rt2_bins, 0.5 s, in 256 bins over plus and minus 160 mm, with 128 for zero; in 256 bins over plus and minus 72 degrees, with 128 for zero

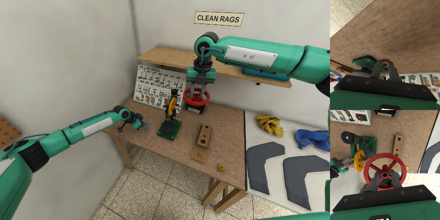R 603 -192 353, 0 0 -100, -22 -98 0, 32. L 692 70 57, 22 -53 -82, 92 39 -1, 23. Head -5 42. Camera 140 -8 692, 74 -6 -67, -9 -100 0

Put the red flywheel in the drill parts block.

0 115 101 60 128 128 93 203 119 121 101 128 128 126 255 128 128
